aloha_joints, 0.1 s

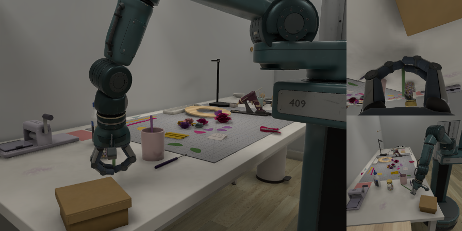R joints 32 11 56 102 -41 23 25, 396 -350 38, -12 -24 -96, 87 -49 1, 0, tips 0 -8 108, 10 3 108, -10 6 109. Torso joints 693. Camera 714 191 289, -67 -72 -19, -73 69 0
[0.557, 0.184, 0.971, 1.789, -0.716, 0.398, 0.437, 0.00, 0.000, -0.008, 0.108, 0.010, 0.003, 0.108, -0.010, 0.006, 0.109, 0.693]

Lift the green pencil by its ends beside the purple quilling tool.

[0.526, 0.242, 0.923, 1.913, -0.736, 0.323, 0.608, 0.00, 0.000, -0.005, 0.106, 0.010, 0.002, 0.108, -0.010, 0.003, 0.108, 0.693]
